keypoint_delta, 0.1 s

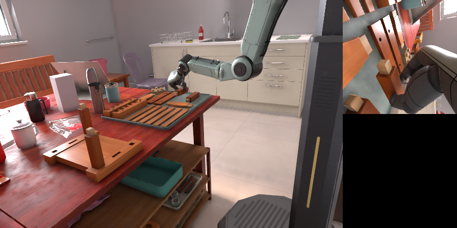R 23 389 1408, 32 76 57, -86 -2 51, 16, tips 19 30 148, 21 76 149, 8 54 76, -14 51 68. Base. Camera 469, -3 36 93, 100 9 0

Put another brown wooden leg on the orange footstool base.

R482479467470516492497516476t502517496i503483495m500500500r500499500 B500500500
